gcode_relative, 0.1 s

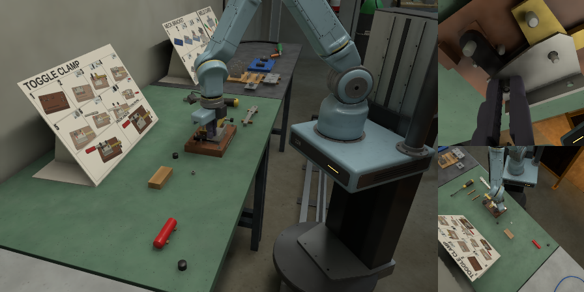R 486 -76 903, -2 1 -100, -83 -56 1, 9. Base. Camera 823 767 1363, -34 -80 -49, -92 39 1

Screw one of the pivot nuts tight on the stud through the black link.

G91 G1 X-0.4 Y0.8 Z0.5 A-0.2 B0.1 C-8.5 S0.2
